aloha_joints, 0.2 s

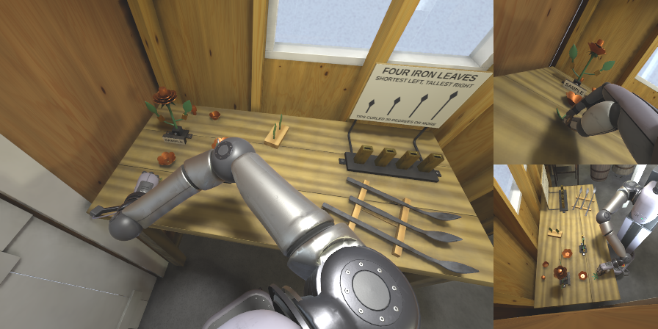R joints 86 3 63 85 27 96 -33, 574 49 891, 58 -2 -81, 60 -66 44, 0, tips 13 34 104, 14 45 105, 5 37 57, -8 35 50. Torso joints 780. Base. Head -31 53. Camera 115 -39 1444, 52 -31 -80, -51 -86 0
[1.505, 0.053, 1.104, 1.492, 0.476, 1.680, -0.580, 0.00, 0.013, 0.034, 0.104, 0.014, 0.045, 0.105, 0.005, 0.037, 0.057, -0.008, 0.035, 0.050, 0.780, 0.000, 0.000, 0.000, -0.534, 0.919]

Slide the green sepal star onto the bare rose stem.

[1.505, 0.053, 1.105, 1.493, 0.477, 1.681, -0.581, 0.00, 0.013, 0.037, 0.103, 0.014, 0.042, 0.104, 0.005, 0.037, 0.057, -0.008, 0.035, 0.050, 0.780, 0.000, 0.000, 0.000, -0.534, 0.919]
